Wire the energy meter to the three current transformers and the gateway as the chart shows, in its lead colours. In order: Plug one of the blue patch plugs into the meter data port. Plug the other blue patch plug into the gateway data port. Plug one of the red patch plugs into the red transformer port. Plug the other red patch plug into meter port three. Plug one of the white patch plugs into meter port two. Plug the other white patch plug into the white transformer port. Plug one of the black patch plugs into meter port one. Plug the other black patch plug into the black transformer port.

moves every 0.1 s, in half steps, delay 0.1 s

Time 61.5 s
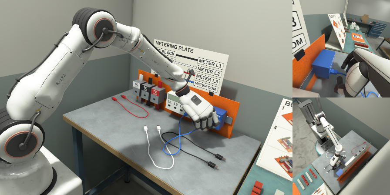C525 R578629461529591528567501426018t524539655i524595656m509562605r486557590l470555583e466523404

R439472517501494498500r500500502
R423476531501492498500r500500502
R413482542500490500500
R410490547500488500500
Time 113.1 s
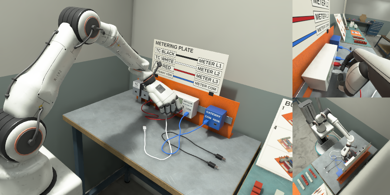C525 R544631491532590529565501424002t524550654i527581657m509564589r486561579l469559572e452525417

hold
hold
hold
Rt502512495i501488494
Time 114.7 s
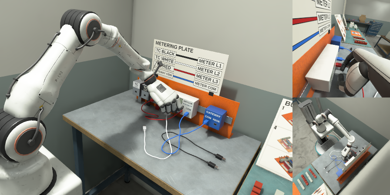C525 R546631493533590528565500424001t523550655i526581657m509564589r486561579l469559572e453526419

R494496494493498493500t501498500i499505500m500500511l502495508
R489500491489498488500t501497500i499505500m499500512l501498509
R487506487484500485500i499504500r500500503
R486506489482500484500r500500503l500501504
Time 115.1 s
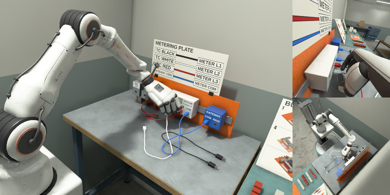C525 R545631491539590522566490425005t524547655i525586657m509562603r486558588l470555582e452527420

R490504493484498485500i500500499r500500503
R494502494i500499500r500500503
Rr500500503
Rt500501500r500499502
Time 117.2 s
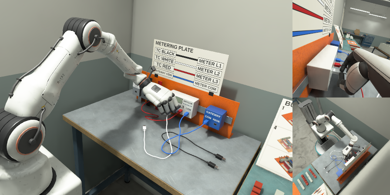C525 R545633492546588512562477424000t522555654i526577657m509562599r486557588l470556580e452533426

Rm500500496l500501497
R508498513t503508496i502489495r499501497l500501497
R504498505498494499500t503509496i502488495m500501497r499501497
R502498501498492499500
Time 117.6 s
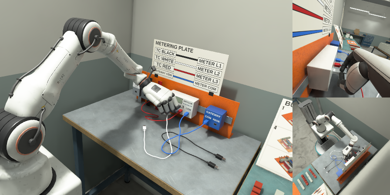C525 R545632492547588512562477425000t522556654i526577657m509562595r486558584l470558576e452533427

R498498499t503510495i502487494m500501497r500502498l500501498
hold
R497500501500498500500t504511494i503487493m500500498r500502498l500501498
Rm500500498r499501497
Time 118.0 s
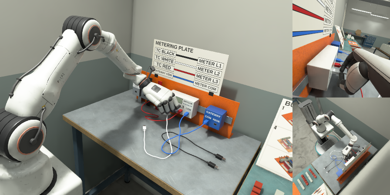C525 R545632491547588513564477427000t523556655i526576657m509563591r486560582l469559574e451532426

R500500500
hold
R498498499
R495498497
hold
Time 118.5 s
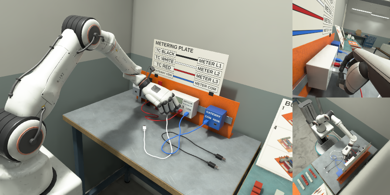C525 R545632491546588513564477427000t525555655i529576657m509563590r485560580l469559573e451531425

hold
R496498495t501510495i500489494r500501500
Rt500502497i499497496m500499506r500500504l501498503
R496496495t500493499i498508499m500499508r500498506l501497508
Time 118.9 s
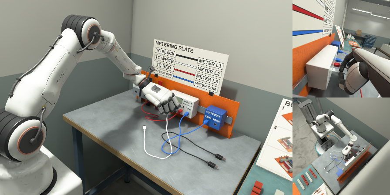C525 R545632491546588513564477427000t524555655i528575657m509563590r485561580l469559573e451531425

R494496494t500490500i498513500m500497512r500497511l501497510
R493490493t500489501i498515501m500499510r500499505
R494486491t500494501i498508501m500500507r500500503l501499504
R488480485500498500500t500498500i499502500r500500503l501500502
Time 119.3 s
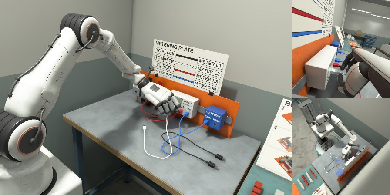C525 R543631490547588513564477427009t524545655i526589656m509561603r485558590l469556583e450530424

R480476480502494501500i499499500
R465472473502488504500
R454476465503480507500r500499502
R451486466502472508500
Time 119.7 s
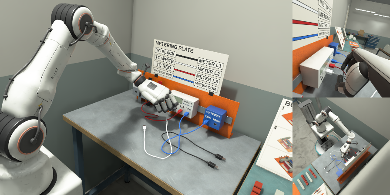C525 R537626486544588518570479432010t524544655i525590657m509561605r486558593l470555585e447523418

R454496468502468511500
R460504474502466511500
R463508476501466513500
R465510477501466513500
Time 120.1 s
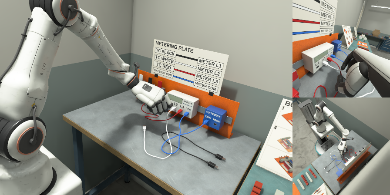C525 R527626481532590528586485451010t524544655i525590657m509561605r486557594l470556585e440512403

R465512480500464512500
R467516481500464512500
R465522480500466512500
R464532479498466511500
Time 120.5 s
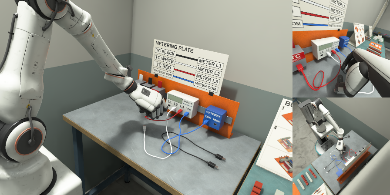C525 R519630477515593535597493476010t524544655i525590657m509561605r486557594l470556585e437506393

R461542479498468511500
R464552482499474509500
R473554487498484506500
R485548490498492503500
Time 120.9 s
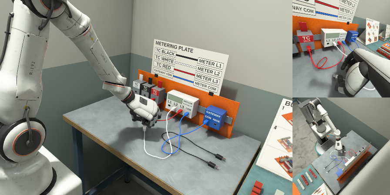C525 R510640473502594535600499498010t524544655i525590657m509561605r486557594l470556585e437505389

R493532496
R498514496
hold
hold
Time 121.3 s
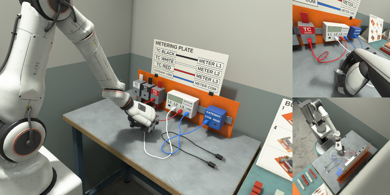C525 R509646473500594534600500500010t524544655i525590657m509561605r486557594l470556585e440507392

hold
R503500499
R506502499
R508504498502502501500
R511502498502504501500
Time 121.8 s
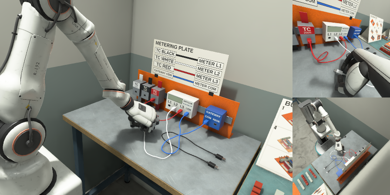C525 R509647473500594534600500500010t524544655i525590657m509561605r486557594l470556585e440507393

R511502498500506500500
R507504497
R501508498
R501510498
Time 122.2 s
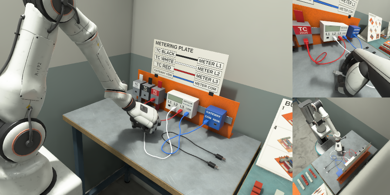C525 R512648472501594534600500497010t524544655i525590657m509561605r486557594l470556585e441508394

R501510498
R501508498
R498508499
R498506499
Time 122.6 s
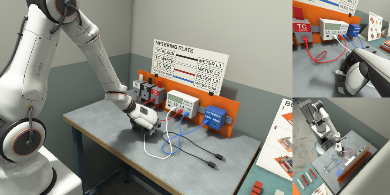C525 R512650472501594534600500497010t524544655i525590657m509561605r486557594l470556585e443509396

R499506497
R499504497
R499498497
hold
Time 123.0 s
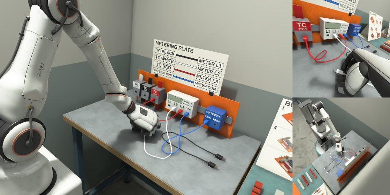C525 R512651473501594535600500497010t525544654i525589656m509561605r486557594l470556585e443509397

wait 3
Ri500499500
Rt500502500i500498500
Rt500505500i501495500
hold
Ri501495500
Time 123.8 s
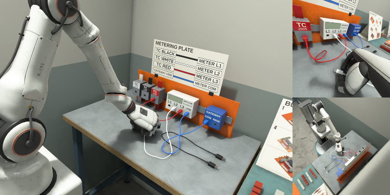C525 R512651472501594534600500497006t525547655i525587657m509561605r486557594l470556585e443509397

Rt500502500i500495500
Rt500502500i500495500
Rt500499499i500499499r500500499
Rt500502498i500497498m500500497r500501497l500500497
Rt501506497i501494496m500500495r500500496l501500496
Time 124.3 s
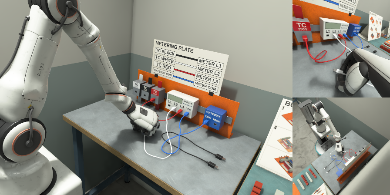C525 R512651472501594534600500497002t525548655i526583657m509561605r486557594l470556585e443509396

Rt501505498i501495498r500500496l501501496
Rt500504499i500497499m500500495r500500496l501501496
Rt500503499m500500496r500500496l501501496
Rm500500496r500501496
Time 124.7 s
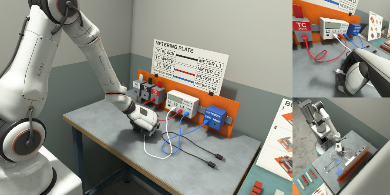C525 R512651472501594534600500497001t525549654i526582656m509562600r486557589l470556580e443509397

Rm500500496r500501496l500501497
Rm500501496l500501497
Rr500501497l500501498
R500492500t500505499i501495498m500501497r500501497l500501498
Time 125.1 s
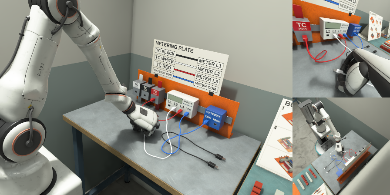C525 R512651472501594534600500497002t525549654i526582656m509562594r486558584l470558576e443509397

R500484500m500501497r500501497l500501498
R499476502r499502498l500501498
R498468506t501505498i501494498m500501498r499502498
R497454519500502500500
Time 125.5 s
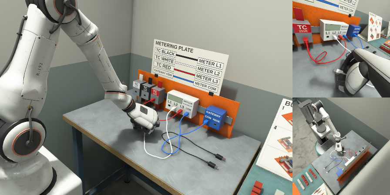C525 R512649473501594534600500497002t524549655i526582657m509563590r486559581l469559573e442508395

R495444533500504500500r500501499
R493436548500508500500t500506497i501494496r500501499
R490432563500512500500t501508497i502492496
R484434576500516500500t501509496i502491495
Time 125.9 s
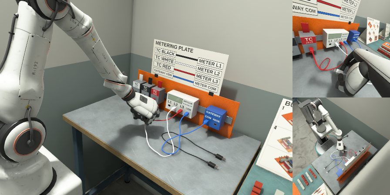C525 R511637480503594535600500493002t524549654i526582657m509564589r486561580l469559573e438506392

R478440581500522500500t501510496i502490495
R471452581500528500500t501511495i501489494
R464460581500532500500i502489494
R460474576500534500500
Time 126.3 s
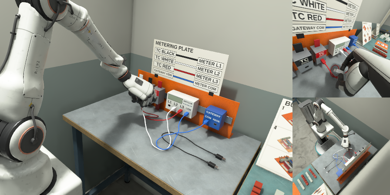C525 R506624497508594534597500476002t524550654i526582657m509564589r486561580l469559573e435508399

R457484570500534500500
R451498564500534500500
R444508564500534500500
R443524566501530498500
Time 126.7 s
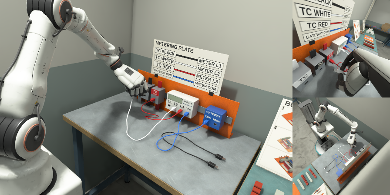C525 R496620513516594530587500451001t524550654i526582657m509564589r486561580l469559573e433516414

R448538566501526498500
R467542558500518500500
R492538549500510500500
R510526535
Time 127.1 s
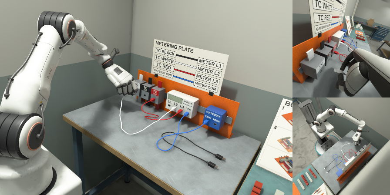C525 R485628527522594525576499435001t524550654i526582657m509564589r486561580l469559573e430532432

R515514521
R511504509
Rt502510497i501490495l500500499
Rt502506498i501493497m500500499
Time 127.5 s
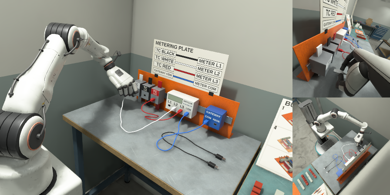C525 R487632533523594525575499434001t524550654i526582657m509564589r486561580l469559573e431539438

R502498497503500499500t501504499i500495498
Ri501495497
hold
hold
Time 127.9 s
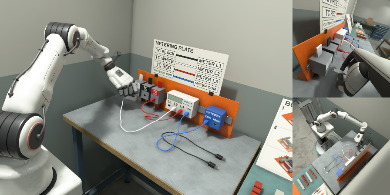C525 R487632533523594526575500434002t525549655i526582657m509564588r486561579l468559572e431539437

hold
R501496498
hold
hold
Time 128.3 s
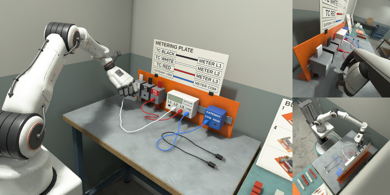C525 R487632533523594526575500434002t525549655i526582656m509564588r486561579l468559572e431539438

hold
R509498508503500499500
R515500517
R516500515503502499500
R512498510
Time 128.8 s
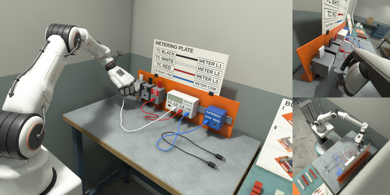C525 R489632535523594527575500434002t525549655i526582656m509564588r486561579l468559572e432541439

R507496507
R505498503
R504500501
R503502499
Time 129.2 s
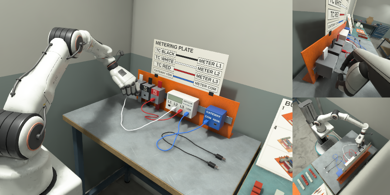C525 R491632537524593527574501433002t524549655i526582656m509564588r486561579l468559572e433544440

Rt501505498i501494497
Rt501507498i501493497m500500501
Rt502508497i502492496
Rt502509496i502490495
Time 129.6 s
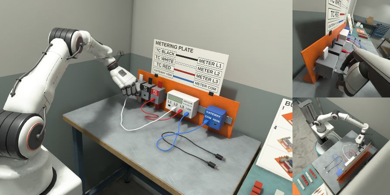C525 R491632537524593527574501433002t524550654i526582656m509564588r486561579l468559572e433544440

Rt502512495i502488494
R503498499t502514494i502485492
R503496499t503515494i503485492
R503496502
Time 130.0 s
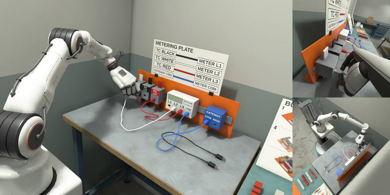C525 R491633537524593527574501433001t524550654i526582656m509564589r486561579l468559572e433544440

R507496504
R508498505
R508500505
R508498505
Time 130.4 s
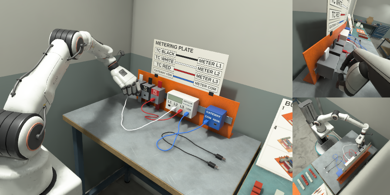C525 R492632538524593527574501433001t524550654i526582657m509564589r486561579l468559572e433545441

hold
hold
hold
hold
hold
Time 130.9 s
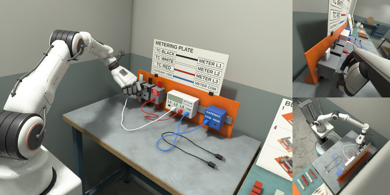C525 R492632539524593528574501433001t523550654i526582657m509564589r486561579l468559572e433546441

R501500496t503510496i502489495
R495498492t501503499i501497499
R495498492499504502500t500499500i500501500
R497500491499506502500t499499500i499502500
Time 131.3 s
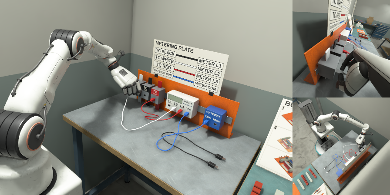C525 R492632539524593528574501433002t524550654i526582657m509564589r486561579l468559572e433545441

R489502483500508500500t499498499i499502499
R483502479500510500500i499502500
R483500482500510500500t499499500i500502500
R488500485500510500500t500500501i500502500m500499506r500498505l501498505
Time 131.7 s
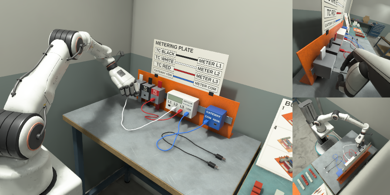C525 R490633536525593526570501428005t523548654i525585657m509564589r486561579l468559572e433545441

Rt501500501m500499508l501498504
R499498494500502500500m500500508r500497510l501497508
Rm500500508l501499504
Rm500499507r500500505
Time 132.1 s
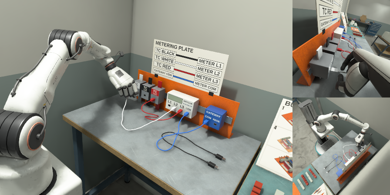C525 R488633534527593525567501426006t524547655i525586656m509563598r486558587l469556578e432545441

Rt501503500i500497500m499499507r500500505l501500505
R501498498t500505500i500495500l501499505
R503500499t500505500r500499503
Rt500504500i500495500
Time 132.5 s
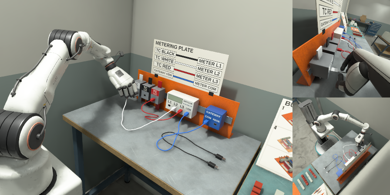C525 R488633534526593525567501426001t524551655i525584657m509562605r486558594l470555584e432545441

Rt500503500i500495500
Rt500503500i500495500
R503498499t500503500i501494500
R503496502t500504500i501494500
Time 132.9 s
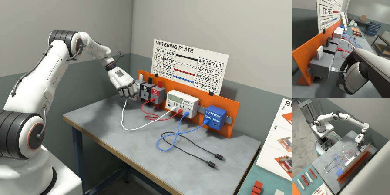C525 R489633535526593525567501426000t524555655i526579657m509562605r486557594l470555584e432546442

R505496503t501499500i501494499
R506496506t501502499i500496498
R510498511500502500500t502507496i501491495m500500497r500500497l500501498
R510498511500504500500t503512494i503488492m500500495r500500496l501500496
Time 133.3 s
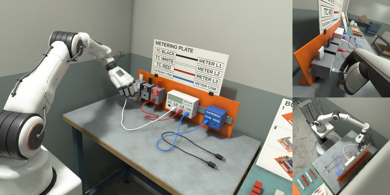C525 R489633536526593525567501426000t523554655i526577658m509562605r486557594l470555584e432547442

R511498509t503514494i503486492r500500496l501501496
R512496510500502500500m500500495r500500496l501501496
R515496514500504500500t504512495i501487493m500500496r500500496l501501496
Rm500500496r500501496
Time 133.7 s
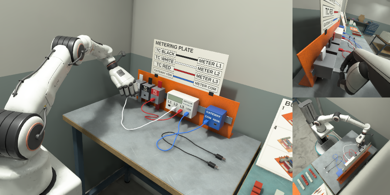C525 R490633537527594523564500423000t521557653i527577657m509562599r486557588l470556579e433551444

Rm500500496r500501496l500501497
R508496503500496500500m500500496r500501496l500501497
R504496498500494500500m500500496r499501496l500501497
R502496494500494500500m500500496r499501496l500501497
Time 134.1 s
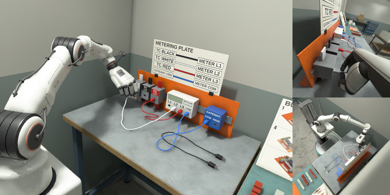C525 R490633537527593524564501423000t520557653i526577657m509562594r486558583l470558575e433552445

R500496493500494500500
R500496493m500501497r500502498l500501498
hold
Rt504510496i502488493m500502499r500502499
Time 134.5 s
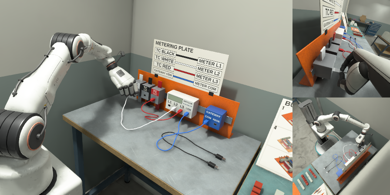C525 R490633536527593525567500425000t521557653i526577658m509563590r486559580l469559572e433548443

Rt504506498i502492496m500501499r499502499
Rt504505498i502493496
hold
Ri501493496
R498496496t503506498
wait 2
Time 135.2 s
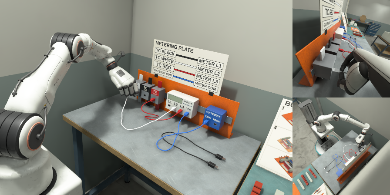C525 R490633536527593524567500425000t522556654i526577658m509564588r485561579l469559572e433548443

Rt503507497i501492495
Rt503508497i501490495
Rt503506497i501492495m500500502r500500501l500500501
R499496494t502499499i500500497m500500503r500499502l501500504
Rt502491501i499509498m500496510r500498507l501497510
R499494494t502489501i499512499m500498514r500497508l501498506
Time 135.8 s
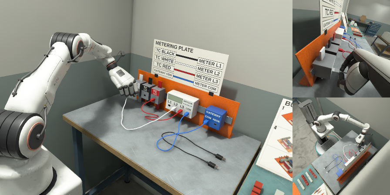C525 R490633536527593524567500425000t523554654i526578657m509563591r485560581l469559574e433548443

R499490494t501490501i499511501l500499504
R497486491t500495500i499505501m500501507r500500503l500500502
R498482484t500499500r500500503
R501476477500502500500r500500503l501500502
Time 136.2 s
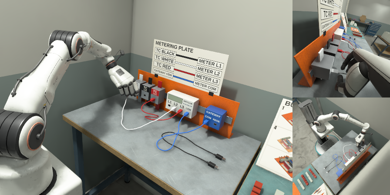C525 R489631535527593524567500425010t524544655i525590657m509561604r486558589l469557581e432546442

R511470462500506500500m500501501r500500503l501500502
R522468440499510502500r500500503
R535468425499514502500l501499502
R546472415500520500500r500499502
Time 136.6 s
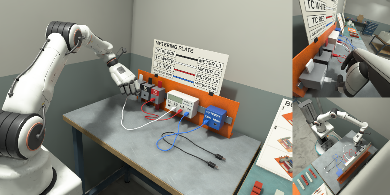C525 R493625525528593523563501422010t524544655i525590657m509562605r486558593l469557583e433538437

R555480412500526500500
R559486409497530501500
R562490409497534501500
R562494412497536501500
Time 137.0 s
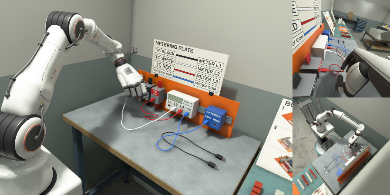C525 R505621506531593518547501412010t524544655i525590657m509562605r486557594l470556584e438529428

R563496414497538501500
R560498419497540501500
R559500424498540499500
R558504426498538499500
